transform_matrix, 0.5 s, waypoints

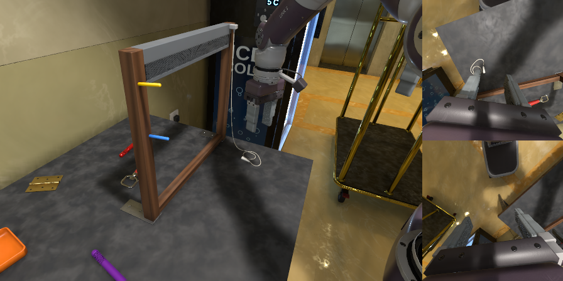R 313 -159 1125, 0 0 -100, 0 100 0, 94. L 532 79 976, -2 0 -100, -16 99 1, 53. Camera 76 493 1296, 73 -42 -54, -48 -88 4
right matrix: -1.000 0.000 -0.001 0.313 0.000 1.000 0.000 -0.159 0.001 0.000 -1.000 1.125; gripper: 0.094
left matrix: -0.988 -0.156 -0.016 0.532 -0.156 0.988 0.004 0.079 0.015 0.006 -1.000 0.976; gripper: 0.053

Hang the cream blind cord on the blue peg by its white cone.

right matrix: -1.000 0.000 -0.002 0.313 0.000 1.000 0.001 -0.159 0.002 0.001 -1.000 1.125
left matrix: -0.924 -0.383 -0.008 0.587 -0.383 0.924 0.005 0.060 0.006 0.007 -1.000 0.844; gripper: 0.039
